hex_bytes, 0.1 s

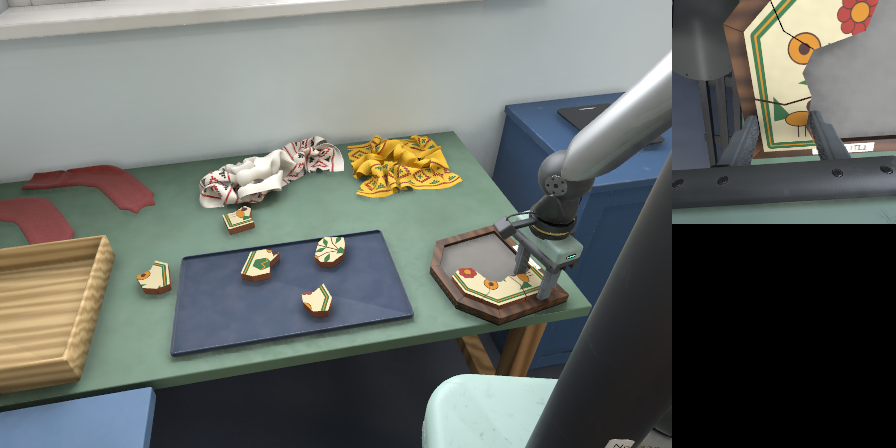R 334 615 577, 1 100 -1, -35 1 94, 54. Base. Camera 650, -2 63 77, 100 3 0

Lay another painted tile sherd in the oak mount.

82D8037667FE8027E264D800800800
